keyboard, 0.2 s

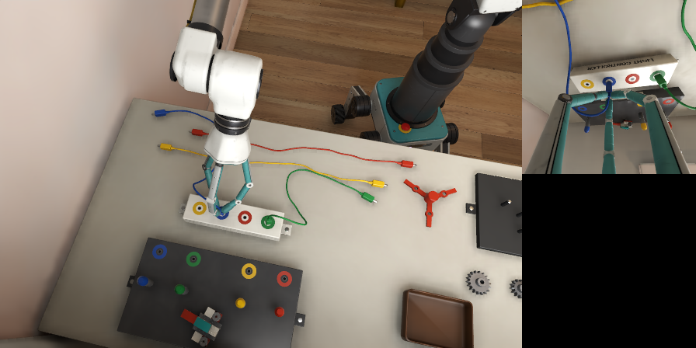R -95 698 209, -18 87 -47, 65 -25 -72, 6, tips 0 -9 199, 8 6 200, -8 5 199. Base. Camera 1556, -1 93 38, 100 1 0

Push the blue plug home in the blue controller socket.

> f3 w1 x1 thumb 0 -4 0 index 3 1 0 middle 1 -1 0
